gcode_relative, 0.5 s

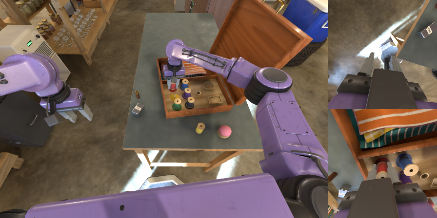R 599 -114 48, 0 0 -100, 2 -100 0, 29. L 390 255 162, 0 0 -100, 2 -100 0, 46. Base. Camera 119 -8 584, 53 -6 -84, -12 -99 0

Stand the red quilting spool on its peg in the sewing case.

T1 G91 G1 X0.2 Y0.0 Z-8.0 A0.0 B0.0 C0.0 S24.5
